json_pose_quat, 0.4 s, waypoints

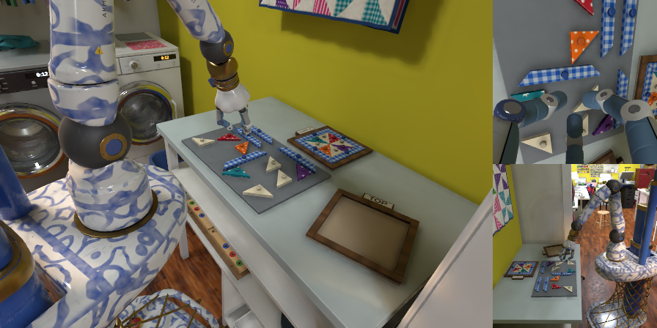R 444 -42 135, 36 -4 -93, 58 -77 26, 20, tips 0 -18 147, 15 9 147, -15 9 147. Base. Camera -168 -445 520, 70 43 -57, 55 -83 4
{"arm": {"position": [0.444, -0.042, 0.135], "rotation": [0.081, 0.927, 0.327, 0.165], "gripper": 0.020, "thumb": [0.000, -0.018, 0.147], "index": [0.015, 0.009, 0.147], "middle": [-0.015, 0.009, 0.147]}, "base": [0.000, 0.000, 0.000]}

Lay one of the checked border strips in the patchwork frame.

{"arm": {"position": [0.470, -0.044, 0.052], "rotation": [0.002, 0.943, 0.332, 0.001], "index": [0.015, 0.009, 0.146], "middle": [-0.015, 0.009, 0.146]}}
